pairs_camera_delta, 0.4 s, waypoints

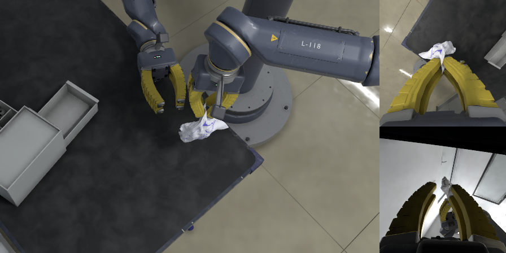R -46 -50 1173, 28 84 -46, 95 -19 23, 31. L 31 -38 1060, -20 51 84, -98 -6 -19, 0. Camera 1115, 12 -44 -89

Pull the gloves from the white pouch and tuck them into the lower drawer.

R: position x=+2 y=+2 z=-4 rotation rx=-0.5 ry=+0.0 rz=-0.1 grip=-7 | L: position x=+0 y=-1 z=-3 rotation rx=+0.0 ry=-0.1 rz=-0.1 grip=-1
